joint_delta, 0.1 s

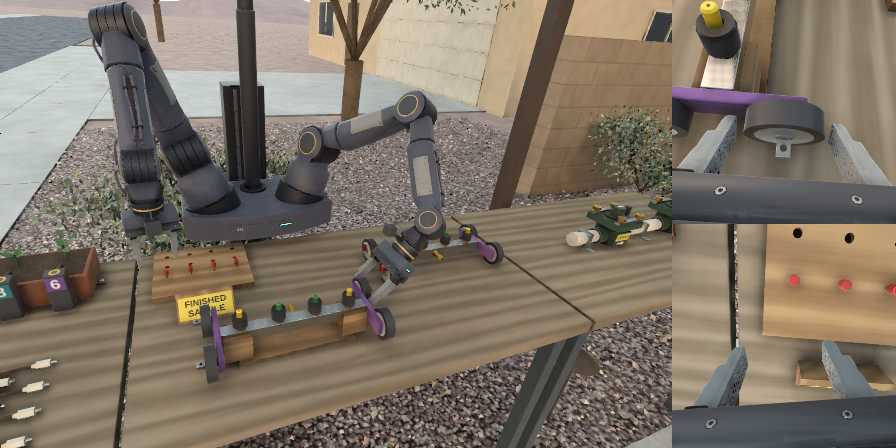R joints -6 14 -22 127 -23 37 -6, 332 -295 121, 0 0 -100, -16 99 0, 66. L joints 26 53 14 84 16 52 63, 523 170 62, 0 -71 -71, -100 1 0, 82. Torso joints 592. Base. Camera 1186 -211 641, -81 35 -47, 37 93 6

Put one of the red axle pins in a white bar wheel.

R513488505543464472435467 L500480496493496529506500 B500500500
